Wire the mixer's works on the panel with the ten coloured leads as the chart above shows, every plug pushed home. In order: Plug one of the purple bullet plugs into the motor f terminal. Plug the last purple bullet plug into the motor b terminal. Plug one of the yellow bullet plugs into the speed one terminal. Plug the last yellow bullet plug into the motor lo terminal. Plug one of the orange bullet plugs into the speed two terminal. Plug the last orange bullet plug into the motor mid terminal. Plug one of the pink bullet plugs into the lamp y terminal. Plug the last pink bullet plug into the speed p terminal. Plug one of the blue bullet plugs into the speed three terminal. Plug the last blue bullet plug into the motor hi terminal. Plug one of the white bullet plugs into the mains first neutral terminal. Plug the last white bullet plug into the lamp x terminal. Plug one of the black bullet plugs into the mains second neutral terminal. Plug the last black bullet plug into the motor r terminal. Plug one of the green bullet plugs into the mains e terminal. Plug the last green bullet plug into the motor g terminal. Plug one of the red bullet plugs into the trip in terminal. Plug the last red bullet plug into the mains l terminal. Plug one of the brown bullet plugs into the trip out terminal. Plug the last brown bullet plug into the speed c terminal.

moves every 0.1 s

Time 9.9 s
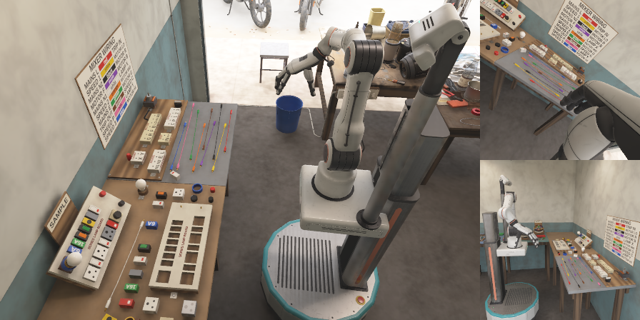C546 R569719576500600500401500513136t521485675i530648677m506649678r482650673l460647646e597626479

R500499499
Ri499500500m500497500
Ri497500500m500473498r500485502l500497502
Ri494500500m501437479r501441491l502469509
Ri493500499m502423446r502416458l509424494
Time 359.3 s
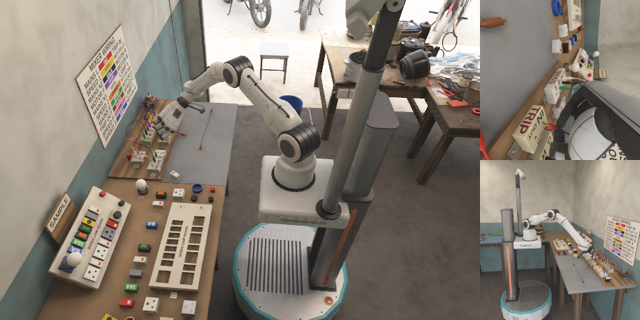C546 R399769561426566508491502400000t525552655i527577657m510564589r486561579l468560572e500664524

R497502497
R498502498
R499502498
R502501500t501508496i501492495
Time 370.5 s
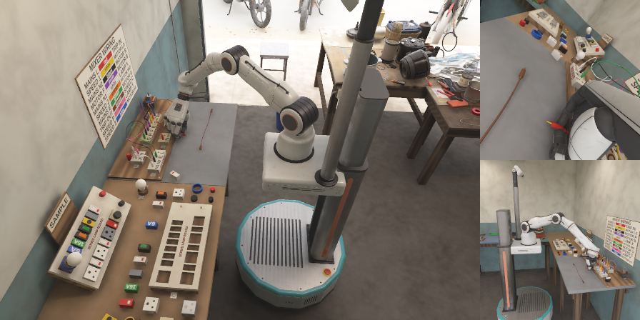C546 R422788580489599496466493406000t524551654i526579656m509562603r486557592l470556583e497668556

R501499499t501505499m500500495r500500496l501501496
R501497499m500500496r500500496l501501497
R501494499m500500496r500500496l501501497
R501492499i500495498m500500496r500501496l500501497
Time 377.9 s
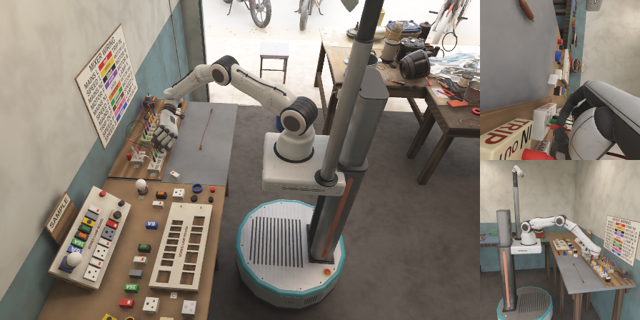C546 R399771535435555448557489419000t523553654i528578656m509564589r485561580l469559572e487675547

Rt505523487i503477486m500500501l501500501
R502500501t505528484i504474482
R502502501t505524486i504477485m500501499r500500499l500500499
R502505500t504520490i504481489m500501497r500501497l500501498
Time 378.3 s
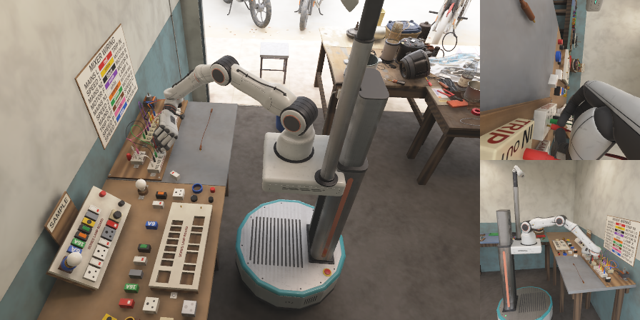C546 R399771535435555448557490419000t523554654i526577656m509564590r485561580l469559573e487675547

R502507500t504517492i503483491
R502509501t505520489i504481488m500500499r500501499l501500500
R502510502t506523487i505478486m500500501r500500501
R501511502t506526485i504475483
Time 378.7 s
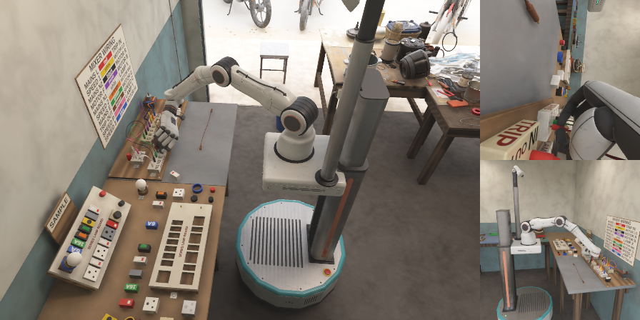C546 R399773536435555448557490419000t521554654i526578656m509565587r486562578l468560571e487677547

R501512502t507528483i506472481
R501510503t508528483
hold
R500509501l501500501
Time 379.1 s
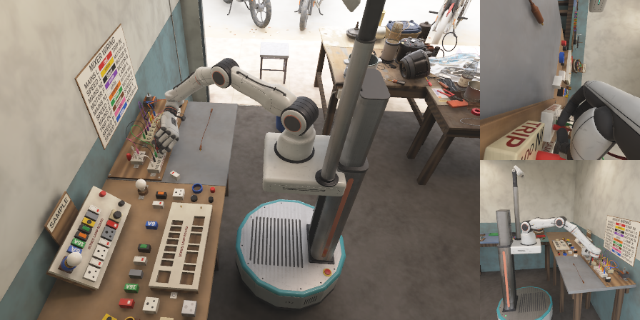C546 R399775536435555448557490419000t519556653i526579657m509565588r486562579l468560571e487678548

R499509500
hold
hold
R500504500t509526485i506471481m500499501r500499500
R501501499t508516491i504482488m500498506r500499502l501499502
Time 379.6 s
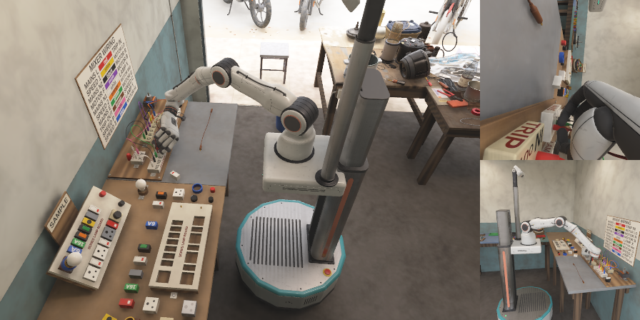C546 R399775536435556448557490418000t519555653i526579657m509564589r486561579l469560572e487678548

R501500500t506500498i500499496m500500510r500498506l501498506
R502500501t505491501i499508499m500498513r500497512l501497511
R508496507t505490502i499510500m500499506r500497511l501497509
R516489513t503489502i499509501m500500503
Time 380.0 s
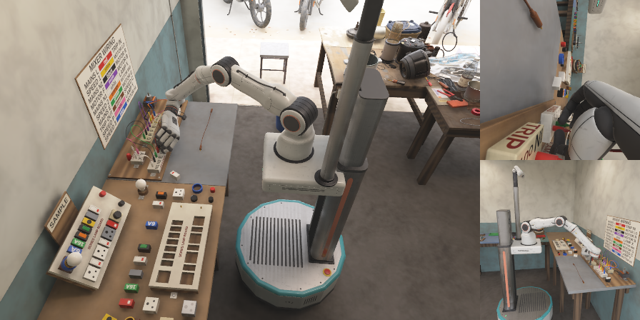C546 R401774537436556448557490419004t524549654i525587656m509562601r486558592l470556583e488676548

R528480522501501498500t502492502i499503501m500500503r500500503l500500502
R537472528504503495500t501493501r500500502l500500502
R535474523507510490500m500500503
R525483512509518485500t499501500i500499500m499500502
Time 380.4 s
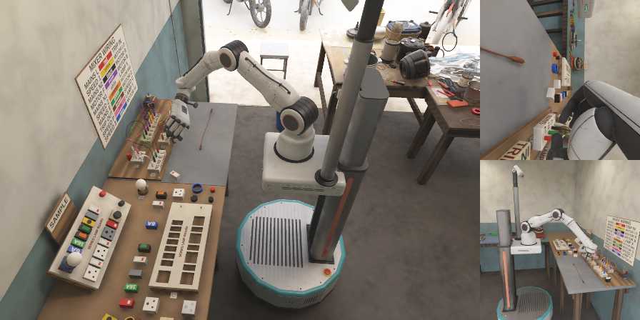C546 R415765548437566459547491412013t526541655i525588657m509562604r486557594l469556585e496660550

R519488506509522483500t499503500l501500500
R517491504508523483500t499504500
R515492504505524484500m500500501
R514493504504524484500
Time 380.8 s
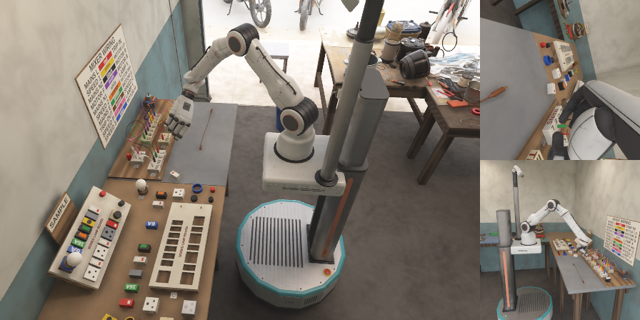C546 R422763552446583489510493401008t525545655i525588657m509561605r486557594l470556585e505641543

R514494504502524484500
R513494504501525484500
R513495505499525485500
R513496505497525485500
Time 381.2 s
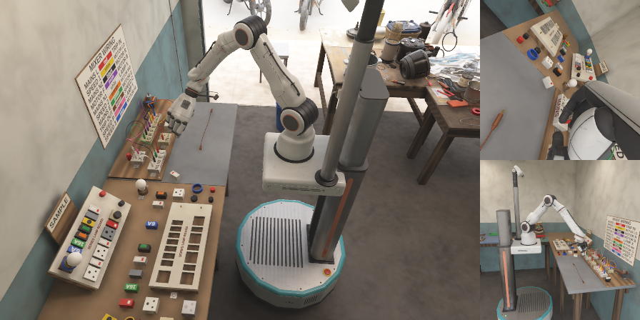C546 R428762554464593504475495403008t525545655i525588657m509561605r486557594l470556585e512631537

R513497505496526485500
R513497505495526486500
R514498506493526487500
R514499507492526488500
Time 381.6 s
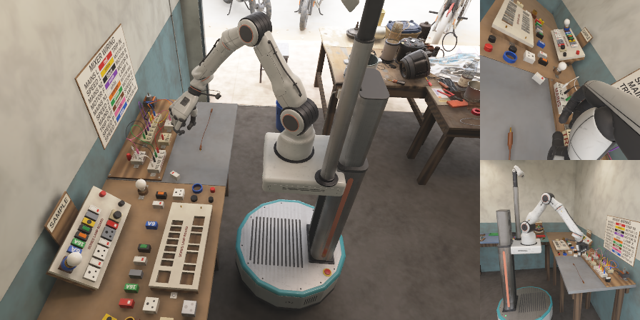C546 R435761557490599504434496425008t525545655i525588657m509561605r486557594l470556585e516627535

R515500507491526489500
R516500508491526490500
R517502508489527491500
R517503507489527493500
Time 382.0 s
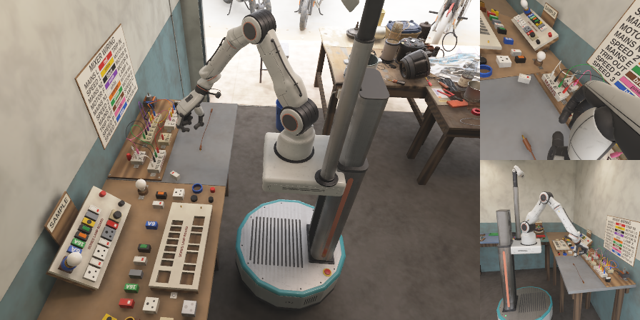C546 R443762560503599489409498459008t525545655i525588657m509561605r486557594l470556585e519626536

R519505507489527495500
R520508508489526496500
R522515508491522497500
R522521507494518498500
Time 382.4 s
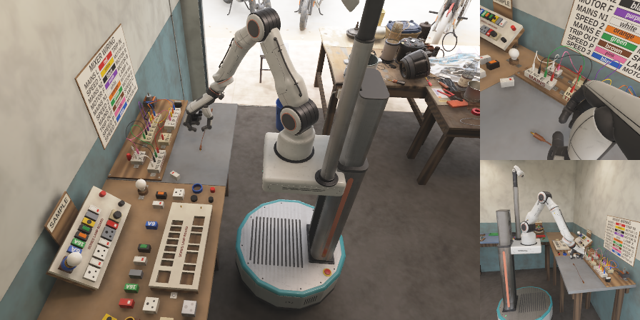C546 R452768563501596472400500495008t525545655i525588657m509561605r486557594l470556585e523625539

R515522503497510500500
R507519501
R503511500
hold
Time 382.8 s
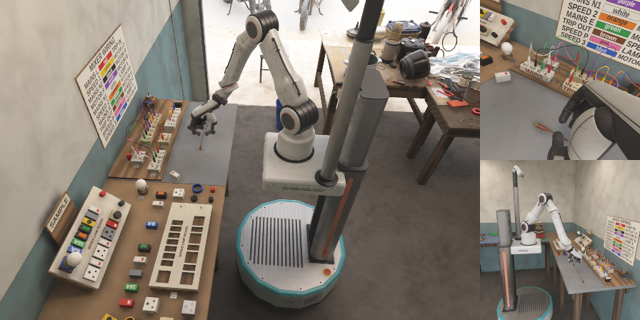C546 R455775564499595470400499501008t525545655i525588657m509561605r486557594l470556585e523628544

hold
hold
R497507493
R494515486
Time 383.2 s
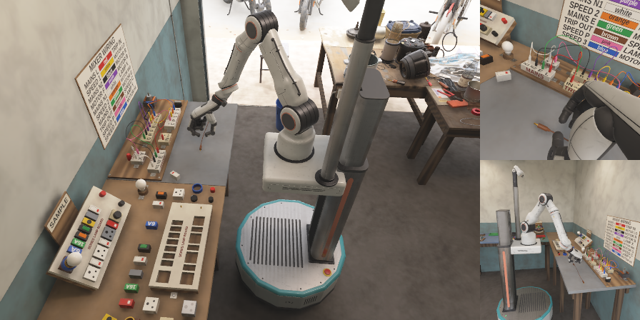C546 R454777562499596470400499501008t525545655i525588657m509561605r486557594l470556585e522629544

R493523482
R494526484500499500500
R497524489
R499518495
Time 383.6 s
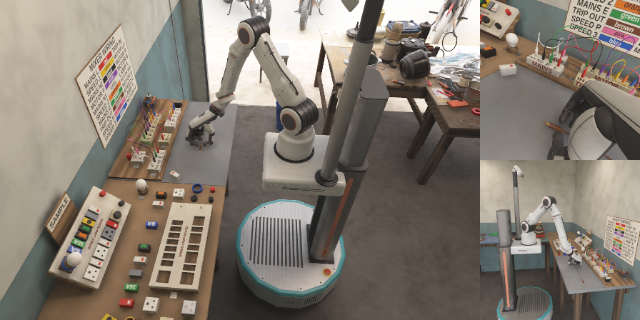C546 R452787556500595470400500500008t525545655i525588657m509561605r486557594l470556585e515635546

R500509499
hold
Rt499502499i500497499m500500499r500500499l500500499
Rt500506497i501493497m500500496r500500496l500500496
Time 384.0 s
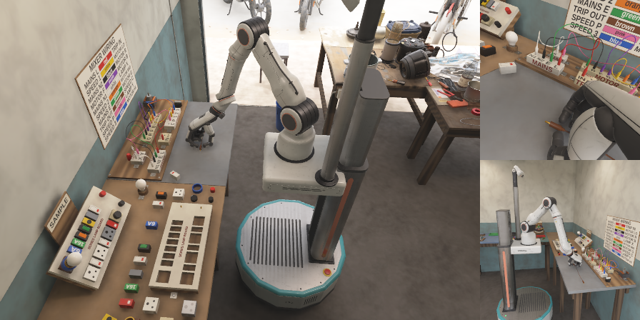C546 R451788556500596470400500500006t525547654i525587656m509561604r486557594l470556584e514636547

Rt500510496i502489495m500500495l501500496
Ri501492497m500500495r500500496l501501496
R500499500t499494503i499506503m500500503r500500503l500500503
R501498500t499490504i498509504m500500503r500500503l500500503
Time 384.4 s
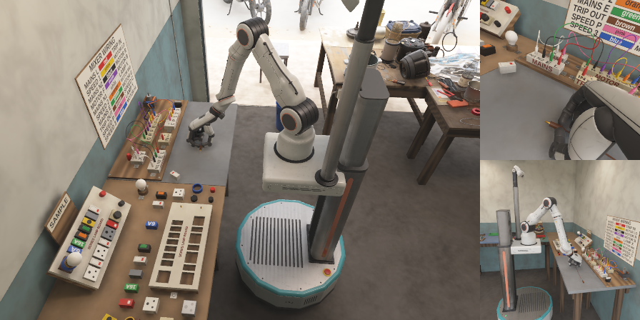C546 R451789556500595470400500500000t525551652i526583655m509561602r486557591l470556582e514636547

Rt499489505i498510504
Ri499505502m500501503r500500501l500500501
Rt499494503r500500501
R501499500
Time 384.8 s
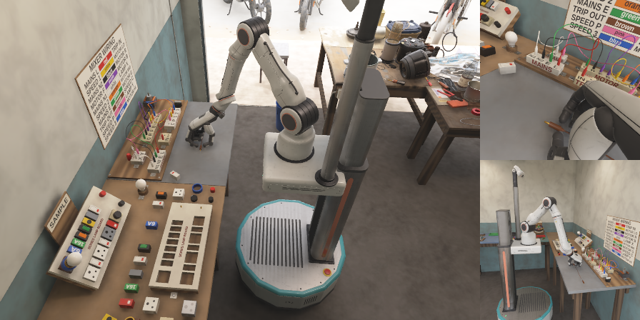C546 R451788556500596470400500500010t525545655i525589657m509562605r486557593l469556584e514636547

hold
Rt499497502i500499500
R501501499t499498501i500498499
Rt499499501
hold
R501502499t499500501
R500503499t499500501i500499500
R500504498t499501501
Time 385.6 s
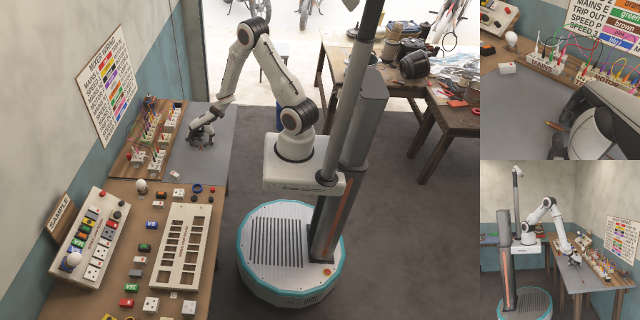C546 R451788556500596470400500500010t524544655i525588657m509562605r486557594l469556584e514636547

hold
hold
R500503499t499502501i500499500
hold
hold
Ri500499500
hold
Rt499501501
Rt499501502
hold
hold
Ri500499500
hold
hold
hold
Rt498500501
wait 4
Rt498499502
hold
hold
hold
Ri500500501
R500503499
Ri500501500
hold
hold
Rt499498502
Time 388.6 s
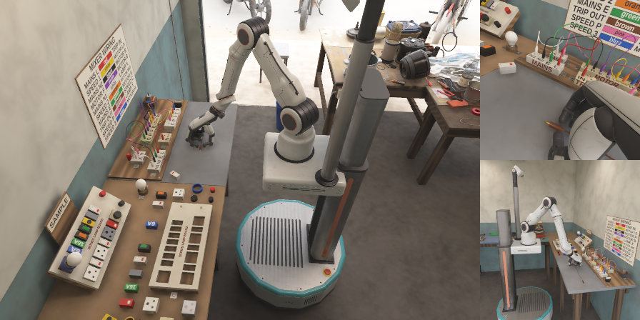C546 R451788556500596470400500500008t524546655i525588656m509562606r486557594l469556584e514636547

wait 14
Rt499498502
hold
hold
hold
hold
hold
hold
hold
R500502499i499500500
R500500499
R500498499
R501495499t499498501
R501491499
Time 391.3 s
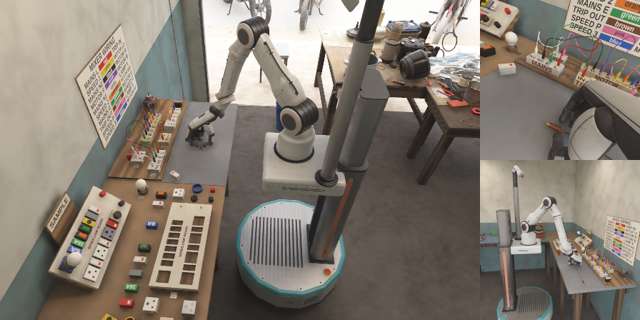C546 R451788556500596470400500500009t524545656i525588656m509562606r486557594l469556584e515635547

R501488499t500500499
R501486499t501502499
R500484500t501502499
R500486500
